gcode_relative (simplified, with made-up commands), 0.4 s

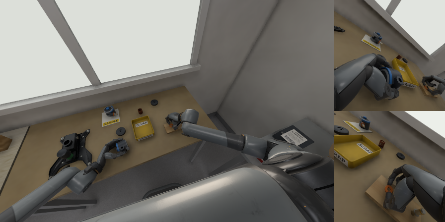R 495 -155 15, -4 14 -99, 96 27 0, 9, tips 17 27 107, 25 62 109, 6 44 72, -13 40 64. L 420 162 39, 19 -94 -27, -97 -22 8, 51, tips 17 -9 123, 27 -86 125, 6 -67 125, -15 -72 121. Base. Camera 122 -20 664, 60 -17 -78, -27 -96 0

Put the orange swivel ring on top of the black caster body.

T1 G91 G1 X-0.1 Y0.2 Z10.3 A0.1 B-0.2 C0.5 S0.0
T1 M100 (middle) 0.0 0.1 -2.7
T1 M100 (ring) -0.1 0.0 -2.7
T2 G91 G1 X0.0 Y0.0 Z0.0 A0.0 B0.0 C0.0 S36.5
